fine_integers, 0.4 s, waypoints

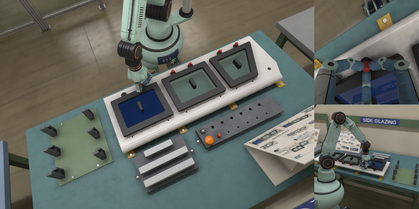R 255 -250 72, 0 0 -100, 88 48 0, 11, tips 0 -14 131, 12 7 132, -11 6 132. Base. Camera 809 -328 866, -46 11 -88, 43 90 -11
25459,-25008,7203,16065,26987,5,1146,0,-1422,13132,1235,669,13239,-1129,628,13217,0,0,0

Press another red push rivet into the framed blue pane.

25448,-25019,7177,16064,26992,14,3119,0,-2332,13238,2014,1123,13249,-2055,1129,13227,2,1,0
